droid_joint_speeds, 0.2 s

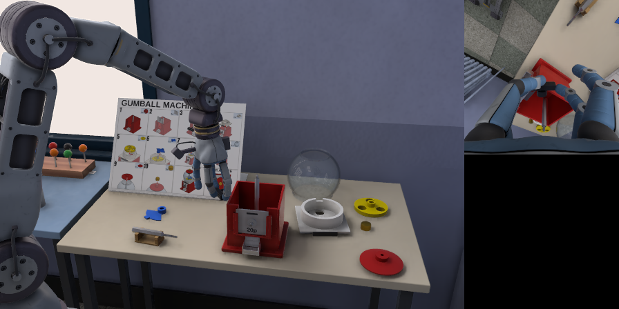R joints 40 13 110 -4 55 -74, 673 -320 176, -1 -7 -100, 81 59 -5, 41, tips 0 0 147, 18 57 146, -18 31 146, -18 -31 146. Torso joints 271. Base. Camera -302 -575 728, 89 19 -41, 20 -98 -1

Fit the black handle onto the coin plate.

[0.33, 0.03, -0.01, 0.07, -0.03, -1.46, 0.67, 0.000, 0.000, 0.000, 0.000, 0.000, 0.000, 0.000, 0.000, 0.000, 0.000, 0.000, 0.000, 0.000, 0.000, 0.000, 0.00]
